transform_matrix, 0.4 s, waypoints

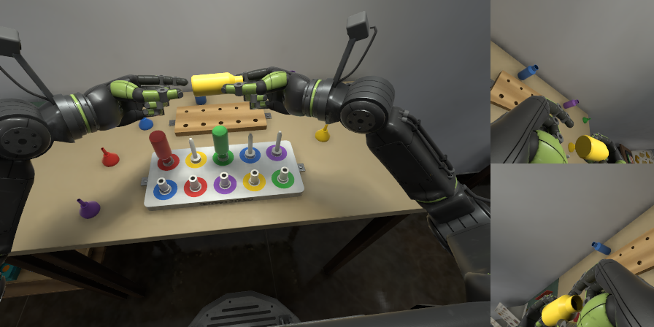R 454 -17 240, -1 100 0, 94 1 -34, 18, tips 15 22 125, 15 66 126, 7 44 66, -10 42 59, -21 41 54. L 451 71 242, 0 -100 0, -94 0 35, 37, tips 16 -11 125, 15 -82 125, 7 -43 74, -10 -40 66, -22 -39 60. Base. Camera 96 -7 485, 60 -6 -80, -10 -99 0
right matrix: 0.338 0.941 -0.008 0.454 -0.002 0.009 1.000 -0.017 0.941 -0.338 0.005 0.240; gripper: 0.018; thumb: 0.015 0.022 0.125; index: 0.015 0.066 0.126; middle: 0.007 0.044 0.066; ring: -0.010 0.042 0.059; little: -0.021 0.041 0.054
left matrix: 0.347 -0.938 -0.001 0.451 -0.001 0.001 -1.000 0.071 0.938 0.347 -0.001 0.242; gripper: 0.037; thumb: 0.016 -0.011 0.125; index: 0.015 -0.082 0.125; middle: 0.007 -0.043 0.074; ring: -0.010 -0.040 0.066; little: -0.022 -0.039 0.060
base: 0.000 0.000 0.000

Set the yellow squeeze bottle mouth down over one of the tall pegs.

right matrix: 0.338 0.941 -0.008 0.454 -0.002 0.009 1.000 -0.018 0.941 -0.338 0.005 0.240; gripper: 0.003; thumb: 0.016 0.029 0.123; index: 0.016 0.059 0.124; middle: 0.007 0.044 0.067; little: -0.021 0.040 0.053
left matrix: 0.347 -0.938 -0.001 0.451 -0.002 0.001 -1.000 0.070 0.938 0.347 -0.002 0.241; index: 0.015 -0.083 0.125; middle: 0.007 -0.044 0.073; little: -0.021 -0.039 0.060
